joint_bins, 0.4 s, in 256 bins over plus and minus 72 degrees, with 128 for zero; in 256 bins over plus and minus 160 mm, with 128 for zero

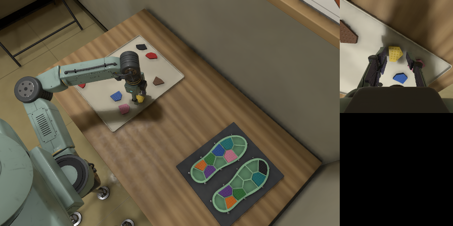R joints -85 101 77 116 -105 -96 27, 607 182 46, 0 0 -100, -87 -50 0, 50. Torso joints 568. Base. Camera 393 -278 962, 27 30 -91, 75 -66 0

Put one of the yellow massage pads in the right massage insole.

128 126 130 129 130 129 128 107 128 128 128 128
